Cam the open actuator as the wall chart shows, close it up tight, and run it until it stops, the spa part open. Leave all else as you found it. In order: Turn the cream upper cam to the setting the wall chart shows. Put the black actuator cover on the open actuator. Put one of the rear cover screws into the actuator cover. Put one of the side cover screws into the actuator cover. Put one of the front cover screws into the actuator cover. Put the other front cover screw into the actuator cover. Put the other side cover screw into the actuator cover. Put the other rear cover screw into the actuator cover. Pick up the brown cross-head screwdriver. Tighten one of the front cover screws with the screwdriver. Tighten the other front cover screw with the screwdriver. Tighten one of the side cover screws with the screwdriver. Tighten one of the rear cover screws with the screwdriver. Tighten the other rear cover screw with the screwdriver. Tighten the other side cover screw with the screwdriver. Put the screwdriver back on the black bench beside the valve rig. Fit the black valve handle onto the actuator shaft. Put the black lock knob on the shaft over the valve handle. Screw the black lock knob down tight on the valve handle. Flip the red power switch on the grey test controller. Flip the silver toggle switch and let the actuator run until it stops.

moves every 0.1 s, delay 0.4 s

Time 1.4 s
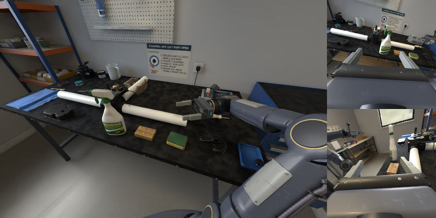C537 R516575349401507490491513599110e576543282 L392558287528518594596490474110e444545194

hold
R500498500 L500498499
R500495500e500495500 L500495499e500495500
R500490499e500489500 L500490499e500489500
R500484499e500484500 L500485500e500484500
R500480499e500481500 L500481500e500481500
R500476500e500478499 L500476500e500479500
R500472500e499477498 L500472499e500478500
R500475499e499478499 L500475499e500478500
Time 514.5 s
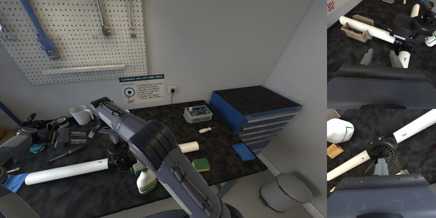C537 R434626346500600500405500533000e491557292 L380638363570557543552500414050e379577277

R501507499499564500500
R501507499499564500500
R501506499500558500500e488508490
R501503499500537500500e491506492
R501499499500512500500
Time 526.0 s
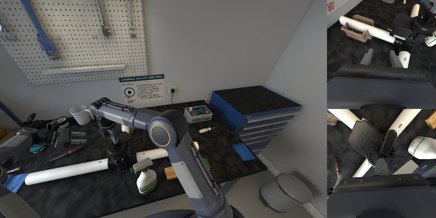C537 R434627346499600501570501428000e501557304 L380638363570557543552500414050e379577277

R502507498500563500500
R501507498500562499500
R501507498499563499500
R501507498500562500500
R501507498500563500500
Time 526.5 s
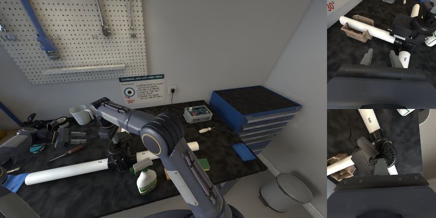C537 R435626346500600500467500406000e497556298 L380638363570557543552500414050e379577276

R501507499500562500500
R501507499499563500500
R501507499499562500500
R501507499500563500500e487505489
R501507499500562500500e486506488
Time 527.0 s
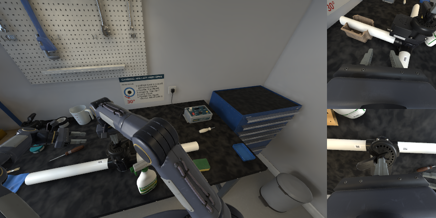C537 R435626346500600500402500479000e493557294 L380638363570557543552500414050e379577277

R501507499500562500500
R501507499499563500500
R501507499499564500500
R501507499500564500500
R502507499500563500500
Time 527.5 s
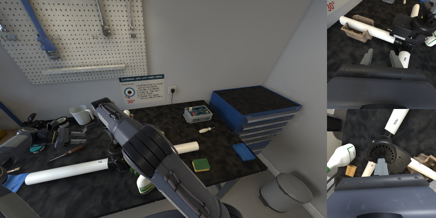C537 R435627346500600500446500584000e487558288 L380638363570557543552500414050e379577277

R502507498499559500500
R501507498499539500500
hold
hold
hold
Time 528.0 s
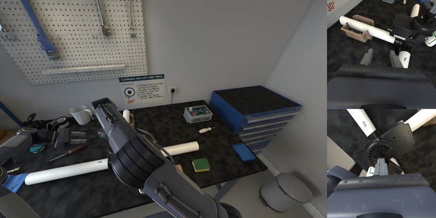C537 R435627346499600500541500591000e484560284 L380638363570557543552500414050e379577276

R500502497500501501536
R500498497500497500500
R500496497499478500500
R501496498499458501500
R502498499500448501500e506496506
R502499499500445500500
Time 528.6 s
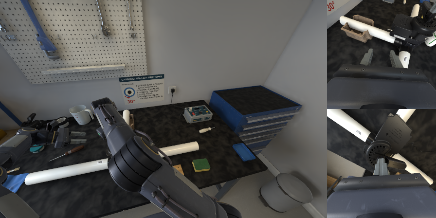C537 R435626346500600500561500579000e482561283 L380638363570557543552500414050e379577276

R501499499500443500500
R502499499500445501500
R502500499500444501500
R502499499500448500500
R501502499500467500500
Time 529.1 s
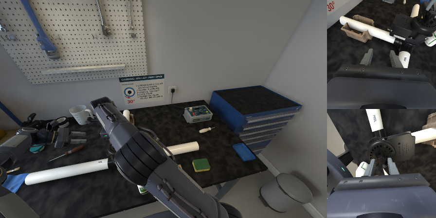C537 R435625345500600499476501597036e486559286 L380638363570557543552500414050e380577276

R501505499
R501507499500498500500
R502506499
R502503499
hold
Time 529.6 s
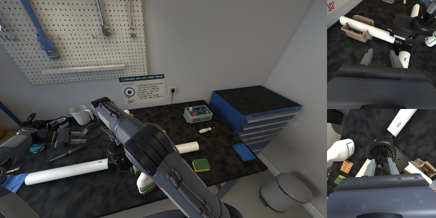C537 R435626345500600499419501559036e489558290 L380638363570557543552500414050e379577276

hold
R501500499500500500464
hold
hold
hold
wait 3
